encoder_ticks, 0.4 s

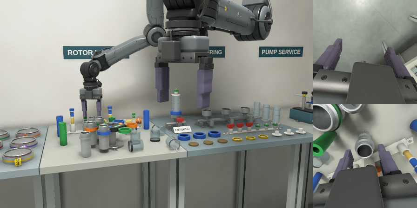R joints -20 9 35 81 -43 -62 -33, 213 -477 110, 0 0 -100, 66 -75 0, 56. L joints 13 2 4 87 6 -100 -10, 505 294 301, 0 0 -100, 0 -100 0, 94. Torso joints 756. Base. Camera 957 655 394, -71 -68 -18, -69 72 0
1822,2151,2450,2966,1559,1338,1668,56,2194,2071,2091,3041,2120,907,1930,94,756,0,0,2048

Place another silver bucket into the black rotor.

1825,2165,2423,2930,1596,1367,1654,32,2194,2071,2091,3041,2120,907,1930,94,756,0,0,2048
